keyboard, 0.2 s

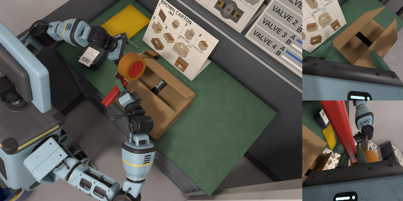R -97 921 446, -42 18 89, -37 -93 1, 22. L -56 1020 632, 69 72 -4, -16 9 -98, 110. Base. Camera 2199, 3 93 38, 100 -3 0

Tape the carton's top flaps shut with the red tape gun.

R> d9 r27 w5 i6 e1 j6 x22 L> d1 f2 j1
